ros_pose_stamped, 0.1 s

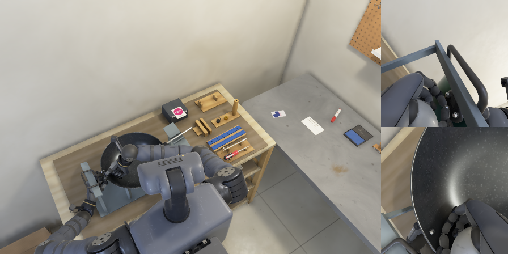R 530 109 165, 3 85 -52, 37 -50 -79, 0, tips 18 36 105, 19 54 108, 6 44 70, -10 40 62, -22 39 56. L 534 110 164, 0 -93 37, -100 1 0, 0, tips 18 -37 107, 19 -55 108, 7 -44 68, -10 -41 60, -22 -41 55. Base. Camera -295 184 1478, 52 -34 -78, -52 -85 2
right_pose: {position: {x: 0.5301, y: 0.1091, z: 0.1649}, orientation: {x: -0.859, y: -0.155, z: -0.104, w: 0.477}}
right_gripper: {position: 0.0000}
right_thumb: {thumb_x: 0.0176, thumb_y: 0.0358, thumb_z: 0.1054}
right_index: {index_x: 0.0194, index_y: 0.0536, index_z: 0.1075}
right_middle: {middle_x: 0.0062, middle_y: 0.0435, middle_z: 0.0699}
right_ring: {ring_x: -0.0101, ring_y: 0.0397, ring_z: 0.0625}
right_little: {little_x: -0.0216, little_y: 0.0393, little_z: 0.0560}
left_pose: {position: {x: 0.5335, y: 0.1095, z: 0.1644}, orientation: {x: 0.397, y: -0.397, z: 0.582, w: 0.588}}
left_gripper: {position: 0.0000}
left_thumb: {thumb_x: 0.0176, thumb_y: -0.0365, thumb_z: 0.1068}
left_index: {index_x: 0.0187, index_y: -0.0547, index_z: 0.1080}
left_middle: {middle_x: 0.0067, middle_y: -0.0437, middle_z: 0.0681}
left_ring: {ring_x: -0.0103, ring_y: -0.0408, ring_z: 0.0604}
left_little: {little_x: -0.0216, little_y: -0.0405, little_z: 0.0546}
base: {forward: 0.0000, left: 0.0000, turn_left: 0.000}

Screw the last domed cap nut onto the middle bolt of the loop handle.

right_pose: {position: {x: 0.5304, y: 0.1093, z: 0.1645}, orientation: {x: -0.874, y: 0.013, z: 0.005, w: 0.486}}
right_thumb: {thumb_x: 0.0180, thumb_y: 0.0388, thumb_z: 0.1044}
right_index: {index_x: 0.0199, index_y: 0.0507, index_z: 0.1056}
right_middle: {middle_x: 0.0062, middle_y: 0.0435, middle_z: 0.0675}
right_ring: {ring_x: -0.0102, ring_y: 0.0403, ring_z: 0.0613}
right_little: {little_x: -0.0205, little_y: 0.0402, little_z: 0.0550}
left_pose: {position: {x: 0.5335, y: 0.1092, z: 0.1649}, orientation: {x: 0.397, y: -0.397, z: 0.582, w: 0.588}}
left_thumb: {thumb_x: 0.0178, thumb_y: -0.0386, thumb_z: 0.1060}
left_index: {index_x: 0.0194, index_y: -0.0520, index_z: 0.1065}
left_middle: {middle_x: 0.0067, middle_y: -0.0438, middle_z: 0.0682}
left_ring: {ring_x: -0.0100, ring_y: -0.0405, ring_z: 0.0606}
left_little: {little_x: -0.0212, little_y: -0.0405, little_z: 0.0546}
